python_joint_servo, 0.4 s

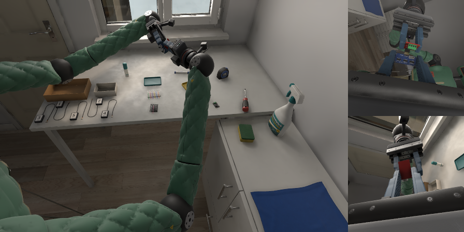R joints 40 13 -25 98 -91 59 -162, 853 62 356, 20 98 -6, 47 -15 -87, 24. L joints 56 25 -36 74 -50 98 -9, 851 97 344, -50 -85 -15, -49 14 86, 44. Torso joints 782. Camera 310 -466 746, 50 45 -74, 68 -74 1
right.servo_j([0.702, 0.232, -0.429, 1.702, -1.586, 1.022, -2.822])
right.gripper.move(0.024)
left.servo_j([0.971, 0.429, -0.621, 1.287, -0.871, 1.713, -0.155])
left.gripper.move(0.044)
torso.move(0.782)

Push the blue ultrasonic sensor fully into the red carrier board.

right.servo_j([0.702, 0.228, -0.433, 1.700, -1.589, 1.021, -2.821])
right.gripper.move(0.000)
left.servo_j([0.966, 0.436, -0.618, 1.291, -0.868, 1.713, -0.158])
left.gripper.move(0.034)
